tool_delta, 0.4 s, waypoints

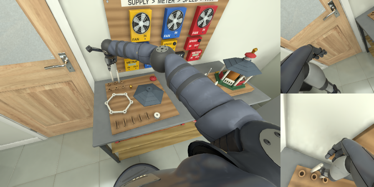R -219 440 626, -14 99 -2, -14 0 99, 14, tips 15 26 124, 15 67 125, 6 43 74, -10 40 66, -22 39 60. L -462 284 120, 0 100 0, 41 0 -91, 96, tips 15 12 123, 21 -106 124, 4 -106 125, -13 -107 122, -28 -104 102. Base. Camera 596, 0 76 65, 100 0 0

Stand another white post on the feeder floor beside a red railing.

R495500527499501500499t500499500i500500500m500500500r500500500l500500500 L500500500500500500500 B500500500
